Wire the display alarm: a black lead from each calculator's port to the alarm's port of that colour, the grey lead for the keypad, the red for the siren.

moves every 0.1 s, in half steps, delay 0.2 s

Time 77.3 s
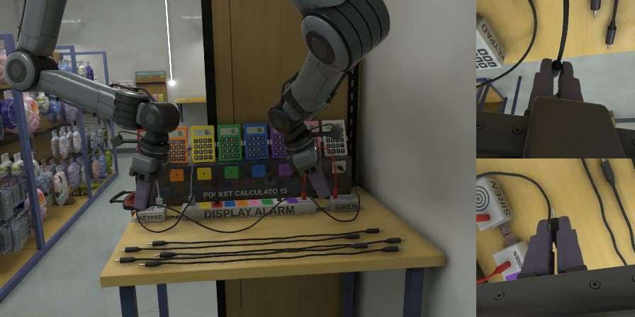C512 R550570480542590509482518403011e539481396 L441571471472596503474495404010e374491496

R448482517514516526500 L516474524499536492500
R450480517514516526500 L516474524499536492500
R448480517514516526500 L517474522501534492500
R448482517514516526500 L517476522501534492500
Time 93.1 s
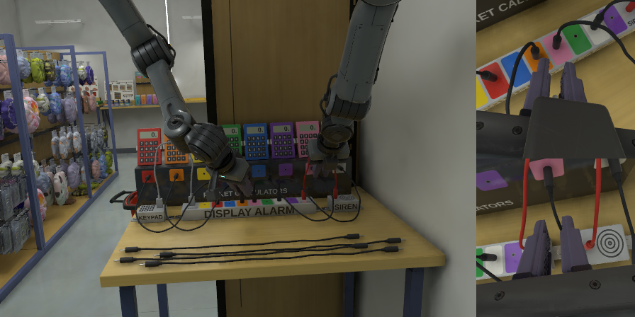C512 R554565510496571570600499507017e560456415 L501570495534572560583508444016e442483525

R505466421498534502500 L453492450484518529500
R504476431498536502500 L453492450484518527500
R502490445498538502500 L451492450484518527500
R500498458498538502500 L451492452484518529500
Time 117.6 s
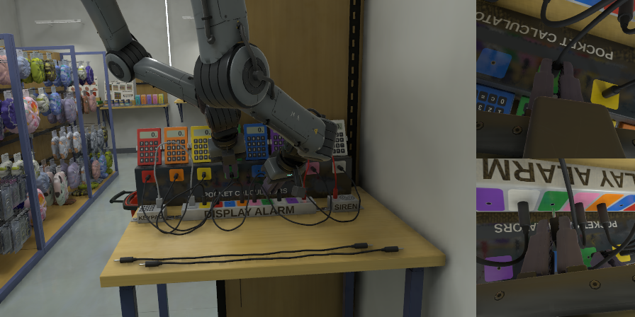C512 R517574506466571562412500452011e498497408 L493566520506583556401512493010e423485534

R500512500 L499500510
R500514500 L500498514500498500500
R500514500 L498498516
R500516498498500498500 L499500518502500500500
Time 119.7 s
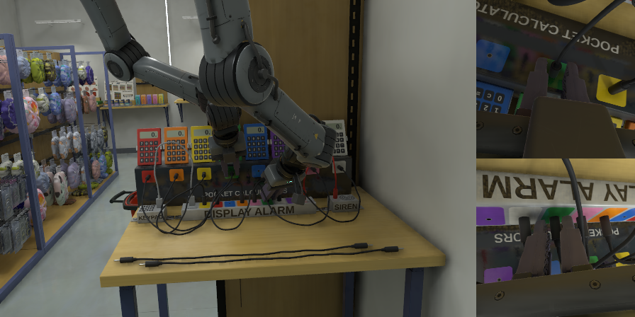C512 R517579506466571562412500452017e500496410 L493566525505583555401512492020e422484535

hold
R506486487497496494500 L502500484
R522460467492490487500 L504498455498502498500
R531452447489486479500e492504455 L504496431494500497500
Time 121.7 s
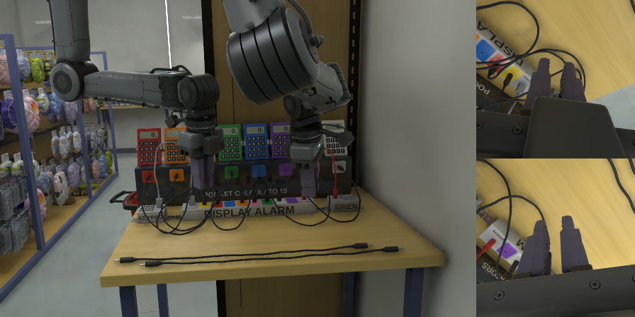C512 R539564465510598519460521411017e513490373 L478559470497599512428506431015e398497500

R526518466484482474500 L461514453495466511500
R524522468486482474500 L461518455497466510500
R522526471486482474500 L460524459500466512500
R522532473486482474500 L460530463500468512500
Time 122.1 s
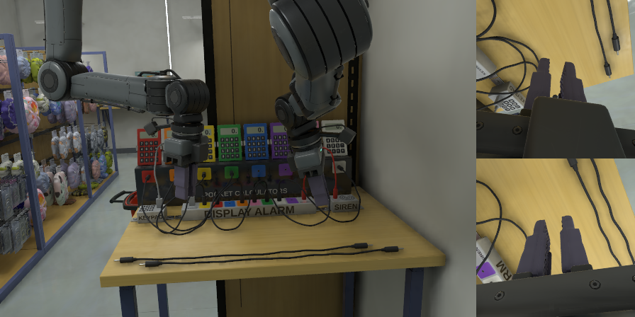C512 R545566457528595510477517404017e527482368 L469561458490599504449499414015e394496494

R523538475486480474500 L461534465498468512500
R521540477484480474500 L461536467500468514500
R521540477484482474500 L464538473503472518500
R518530483489486479500 L469536478505476523500
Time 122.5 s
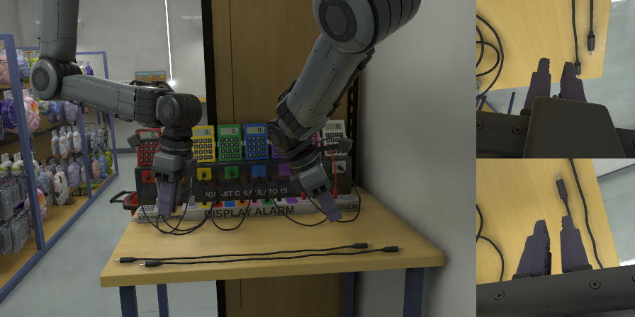C512 R550573451546589505493509401017e540475374 L460567449481598500472494404015e392496489

R509514493494492489500 L473532482508480527500
L475530481508482529500
L475530481508484529500
L480522485507488523500
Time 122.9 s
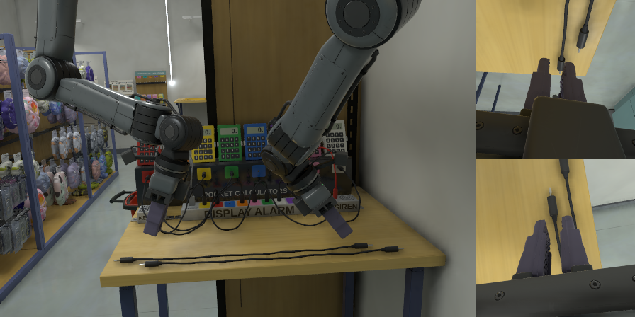C512 R554580447560580504506500400017e545475383 L453575443466594497494495400015e395496481

hold
R498500500
hold
hold
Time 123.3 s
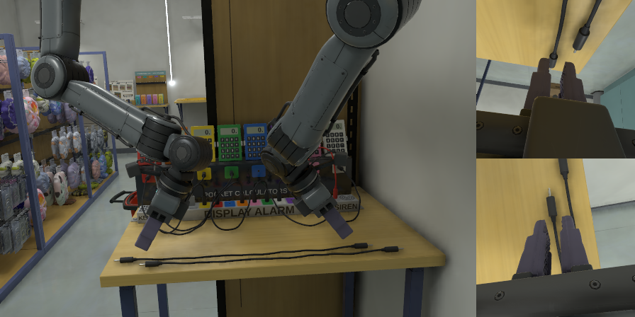C512 R555580446560580504507499400017e545475383 L448581439449586498505500400015e401496475

hold
R521512505501500490500 L478514499496496501500
R542522508501500480500 L457526498492492503500
R538524511503500481500 L458528502496496513500
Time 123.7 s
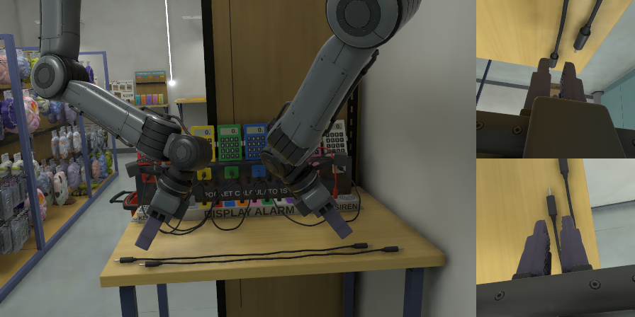C512 R555581446561579504507499400017e545475383 L448581439449586497506500400015e401496475

R529522506502500488500 L478522499499500522500
R522520501 L494518497502502526500
R510518501500500498500 L494514499504504526500
R500512500 L494508501502502516500
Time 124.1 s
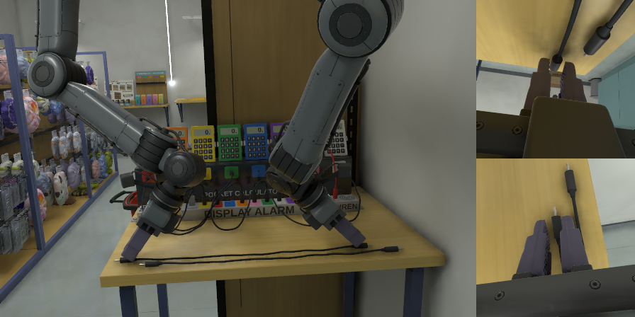C512 R563586448570571505507500400017e543477392 L440587439439579493508498400015e401495472

hold
hold
R500500500500500500484 L498502500500500500485
hold
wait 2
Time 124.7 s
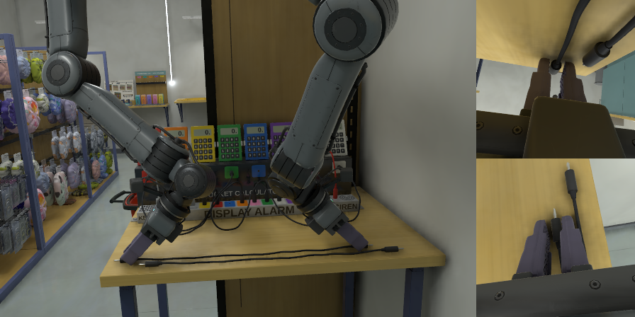C512 R564588448571571505506500400017e542478393 L440588439431572495507500400015e409495470

hold
hold
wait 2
R494472515500486500500 L497492508502494486500
R488444532500474500500 L498478516502488469500
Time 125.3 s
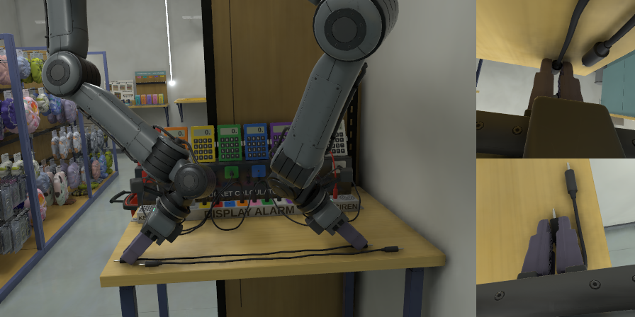C512 R563588448571571505507500400010e542478393 L440588439431572495507500400010e409495470

R485438538500472500500 L501464522503486465500
R483442537500472500500 L506456527508486469500
R482454533500470500500 L515448534512484470500
R482468529500470500500 L524446543514482472500
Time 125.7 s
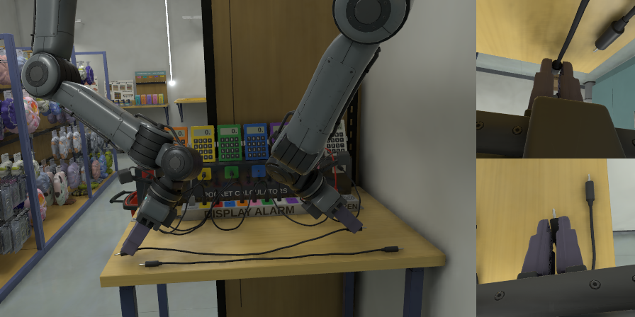C512 R561578454569571515522500402010e549472394 L439583442446584492514500401010e394495475

R480476527500472500500 L533454550516482473500
R480478527500472500500e513484504 L544464552518482473500
R480480527500472500500e505492495 L552470557521480475500
R476482528500472500500e505494493 L557470559521480477500
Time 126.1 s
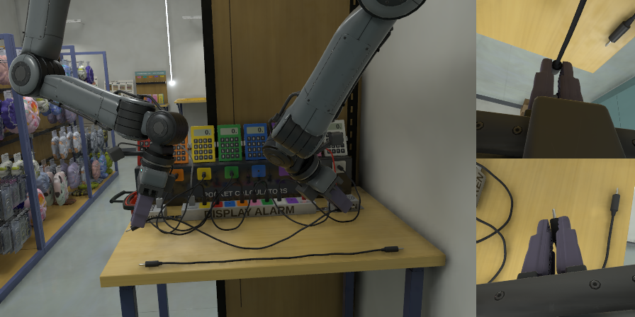C512 R557570460564571530543500410010e556464397 L444572451466594496528506404010e383494487

R476482530500470500500e505494491 L557472561523480479500
R476482530500470500500e504494485 L557472559523480479500
R476482528502470500500e502494484 L554474557521482479500
R475482526502472500500e501494482 L552476557521482479500
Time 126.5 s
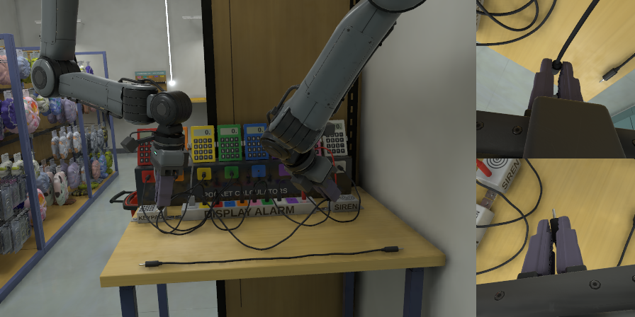C512 R552566467556571543562499421010e557463395 L456566464484598508544515411010e388495504

R476482528500472500500e503494479 L552474555521482477500
R476482530500470500500e503494479 L552476553521482475500
R474480528500470502500e503492481 L550476552520484473500
R475480526500472502500e509486491 L550478552518484473500
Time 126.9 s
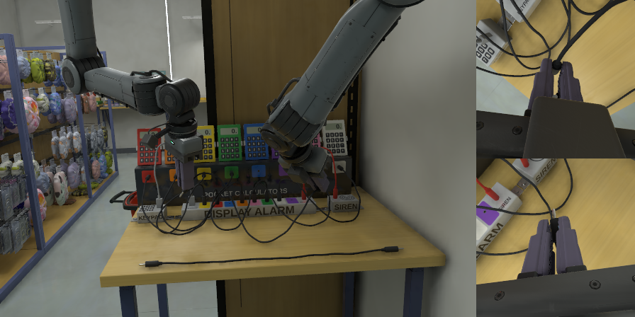C512 R546562473545571555578499437010e558462391 L468560477499597524559520422010e400492520

R476482528500472500500 L550482556516484473500
R476482528500470500500 L551486558518484471500
R476480528500470500500 L552494569518484471500
R475482526500472500500 L555506577518484473500
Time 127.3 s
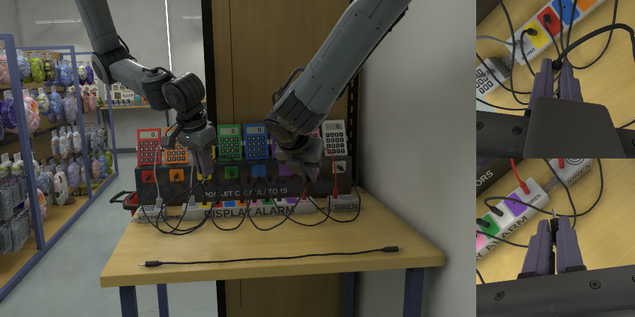C512 R541558478533571562588500453010e559459389 L478555487513592537571518432010e414486535

R473482526500472502500 L548530566516484473500
R473482526500470502500 L535552548516484473500
R475482526498470500500e509484507 L519572522517486475500
R473482526500472500500e504490501 L504580499515488478500
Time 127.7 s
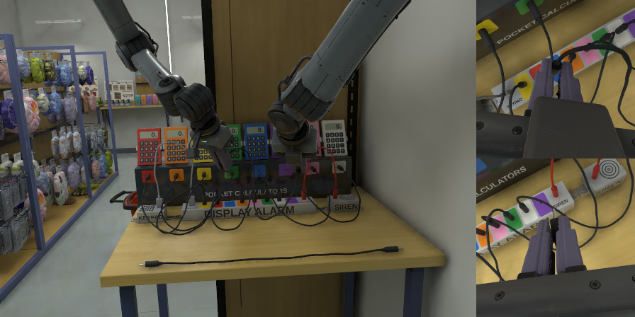C512 R535553485517571569597500477010e562455391 L491557504528580553583509445010e429478543

R473482524500472500500e507488507 L488560486508492487500
R477482523500472500500 L481532482501498496500
R486488518500482502500 L487512492
hold
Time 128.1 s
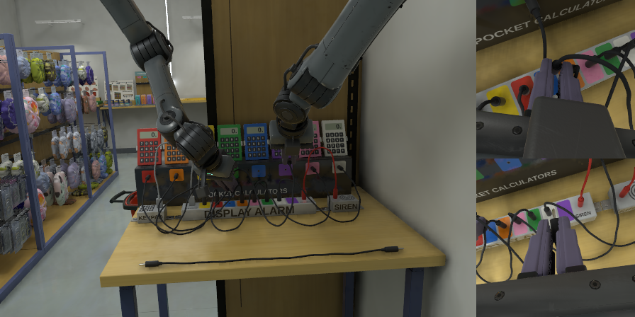C512 R529549490501571570600499499010e564452393 L493572506534569564588500453010e440480533

R500500498 L498502498
hold
hold
hold
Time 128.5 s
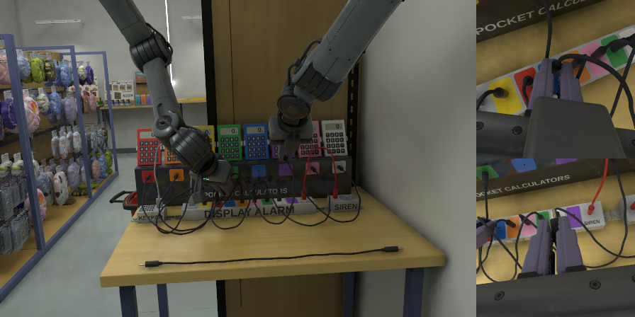C512 R527548493495571570600500507010e565450395 L491574505534569564588500453010e440481532

L500506498
L500512498
R500500500 L500514498
L500516500
L500520498496502501500
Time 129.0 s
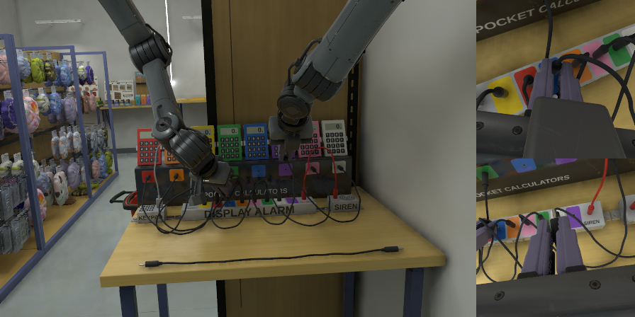C512 R527548493495571570600500507010e565450394 L491575505534569564588500453010e440481531

L499522496496502503500
L500520498496502503500
L500514500
L500506500498500500500
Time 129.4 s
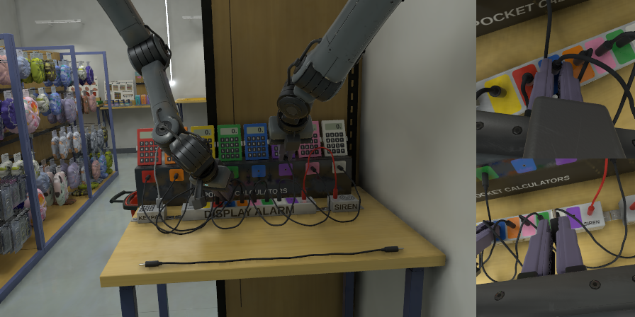C512 R527548493495571570600500507010e565450395 L491578505534569564588500452010e439483529

L500500500500498500500
hold
hold
hold
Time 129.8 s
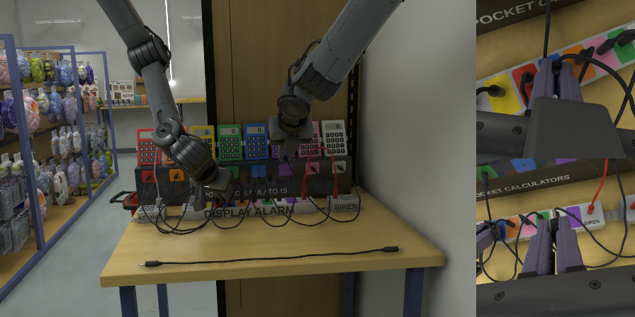C512 R527548493495571570600500507010e565450394 L491578505534569564588500453010e439483529

L498500500500500498510
L498500500500500498506
hold
hold
R492502501 L497496494498502502500
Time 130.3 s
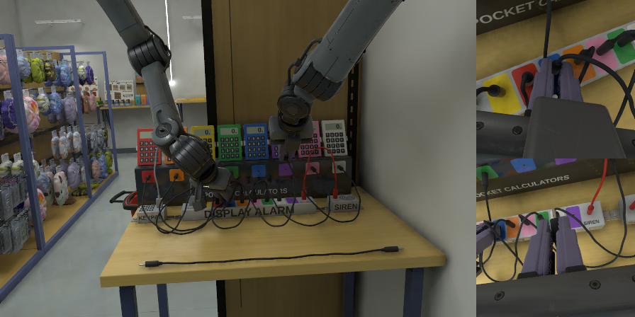C512 R528548493495571570600500507010e565450394 L491578505535569564588499453010e439483529

R459504508 L486474474495506509500
R426506522 L475454453490512518500
R435514552 L470456444487516522500
R461522578 L472466441485516524500
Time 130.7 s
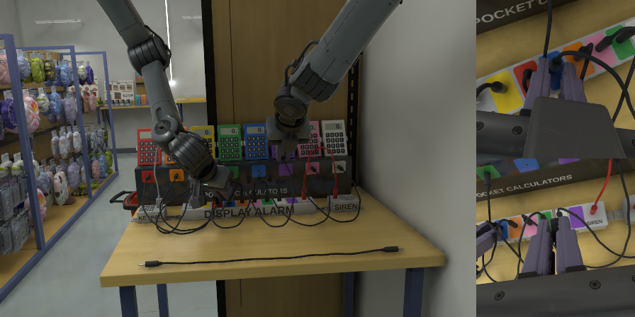C512 R524548493495571570600500507010e564452396 L490576502534571562587501451016e439482531

R484530589 L477478439483518525500
R491540582 L481488438483520525500
R495554563 L481492436484520527500
R496564543 L481492436484518527500
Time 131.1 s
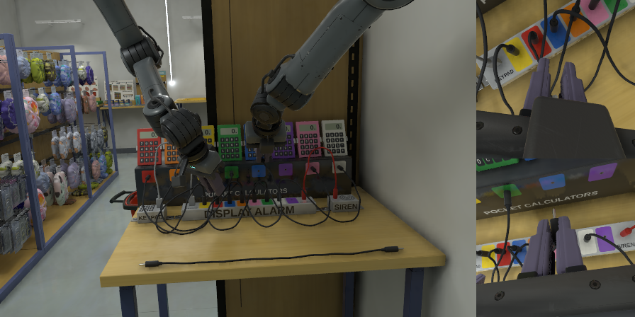C512 R514553509495571570600500507010e558460410 L484568489527583549579510439016e431483534

R499546533 L481494436483518525500
R500522528 L481492438483520525500
R503508518 L483492438485520524500
L483492438485518524500
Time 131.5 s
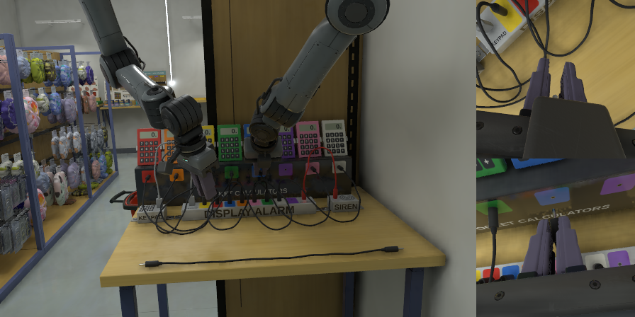C512 R513565520495571570600501507010e550467421 L479566475516593534566516427016e419490525

L481494438483518525500
R500500498 L479498440481520525500
L480504442481520523500
L483506448480518519500
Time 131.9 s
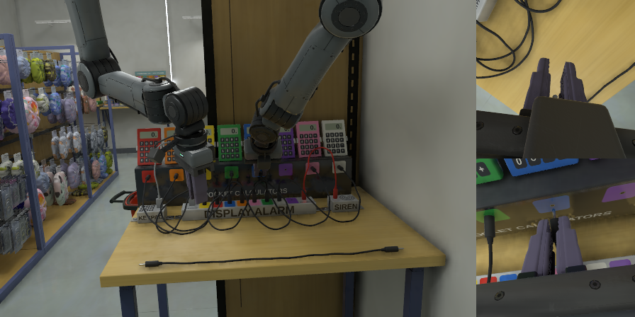C512 R513566523495571570600500507010e548468423 L475564461501598521551518416016e409496510

L490504469488512512500
L495502491
hold
hold
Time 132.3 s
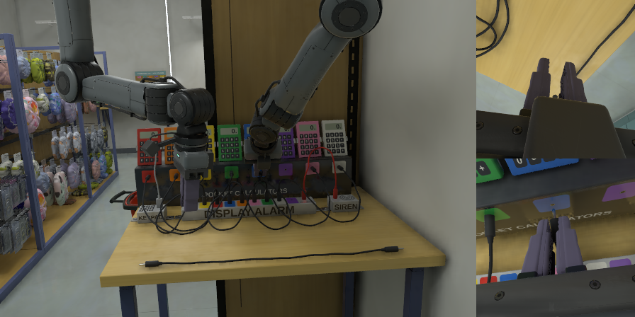C512 R513566522495571570600500507010e548468423 L472565451490599509538512408016e403498496

R499500504
R499500510
R500500516
R501498518
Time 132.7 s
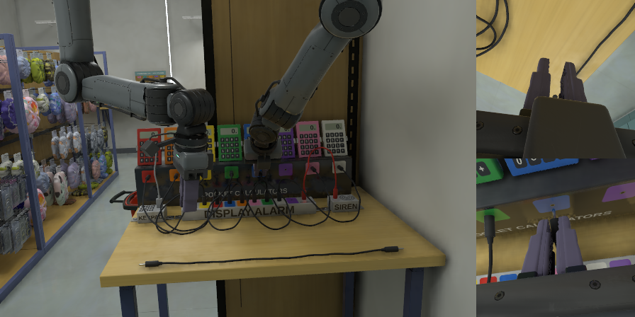C512 R513566523495571570600500507010e548468423 L471565450489599509537512408016e403498496

R501496520502500500500
R499494524504502499500
R500490526506502501500
R501488532508502501500
